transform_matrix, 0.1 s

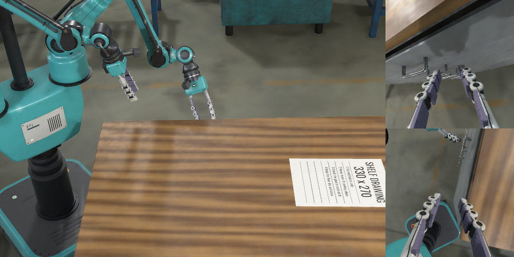R 367 257 235, 13 29 -95, 77 -63 -9, 41. L 514 475 80, 62 -15 -77, -59 -73 -34, 40. Camera 1751 -561 1356, -61 48 -63, 64 77 -3
right matrix: 0.623 0.771 0.133 0.367 0.719 -0.631 0.292 0.257 0.309 -0.086 -0.947 0.235; gripper: 0.041
left matrix: 0.511 -0.592 0.623 0.514 -0.667 -0.730 -0.147 0.475 0.542 -0.340 -0.769 0.080; gripper: 0.040

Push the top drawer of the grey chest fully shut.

right matrix: 0.623 0.771 0.132 0.367 0.718 -0.631 0.292 0.256 0.309 -0.087 -0.947 0.235
left matrix: 0.512 -0.593 0.621 0.493 -0.667 -0.730 -0.147 0.491 0.541 -0.339 -0.770 0.090
